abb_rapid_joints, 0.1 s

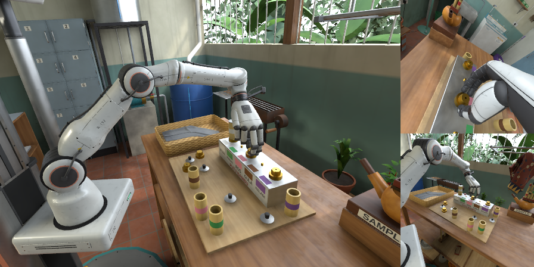R joints -30 43 60 -70 111 79, 693 208 133, 0 0 -100, 14 -99 0, 35, tips 21 38 177, 34 94 178, 9 94 178, -14 60 81, -32 60 74. Torso joints 434. Base. Camera 518 -566 568, -3 91 -42, 100 0 -7
MoveAbsJ [-29.7,43.5,60.3,-70.5,111.4,79.2], vmax, fine, tool0;
g_MoveTo 34.7;
Set_thumb [21.3,37.5,176.8];
Set_index [33.7,93.5,178.5];
Set_middle [9.1,93.5,178.5];
Set_ring [-13.8,59.6,81.4];
Set_little [-31.5,59.8,73.7];
Set_torso [434.3];
Set_base [0.0,0.0,0.0];

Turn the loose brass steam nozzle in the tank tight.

MoveAbsJ [-29.9,34.1,75.5,-65.1,89.6,77.9], vmax, fine, tool0;
g_MoveTo 39.5;
Set_thumb [21.4,36.5,176.8];
Set_index [33.7,96.5,178.5];
Set_middle [9.1,97.0,178.6];
Set_ring [-13.8,57.6,91.3];
Set_little [-30.5,55.8,81.7];
Set_base [-0.1,0.2,0.0];
